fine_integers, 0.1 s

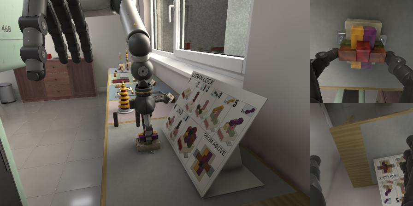R 352 -301 369, 1 1 -100, 0 100 1, 126, tips 0 -75 145, 23 74 147, 0 74 147, -23 74 147. L 483 31 63, 2 0 -100, 12 -99 1, 67, tips 0 45 145, 23 -89 140, 0 -40 146, -23 -80 145. Base. Camera 471 -603 396, 7 94 -33, 100 -8 -3
35212,-30113,36937,-2,31351,150,12610,0,-7532,14508,2303,7364,14674,0,7364,14674,-2303,7364,14674,48266,3134,6319,31309,1908,329,6696,0,4462,14477,2303,-8865,14029,0,-4004,14638,-2303,-7968,14468,0,0,0

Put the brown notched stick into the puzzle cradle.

35208,-30118,36934,-2,31350,140,12610,0,-7529,14510,2303,7361,14675,0,7361,14675,-2303,7360,14675,48655,3161,6340,31311,1909,343,5209,0,3774,14459,2303,-8889,14032,0,-3021,14537,-2303,-8017,14437,-20,7,-1
